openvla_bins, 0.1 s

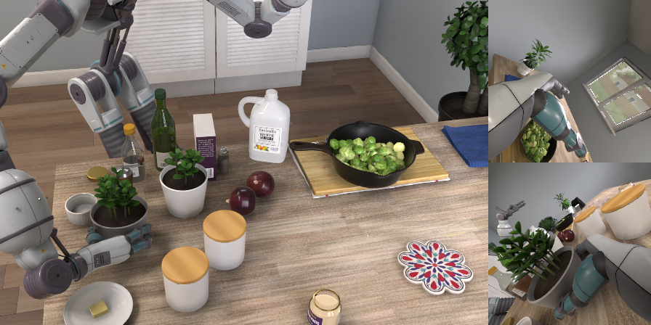R -325 179 1413, -1 -28 96, 100 1 2, 118, tips 19 -13 151, 29 129 154, 5 123 155. L 332 -533 1633, -15 71 -68, -99 -15 6, 119, tips 21 13 152, 30 -130 154, 6 -130 154. Camera 1067, 2 -80 -61

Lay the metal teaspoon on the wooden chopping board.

127 129 126 128 119 122 222 128 128 128 128 128 128 128 128 128 128 128 128 128 128 128 255 128 128 128 128 128 128 128 128 128
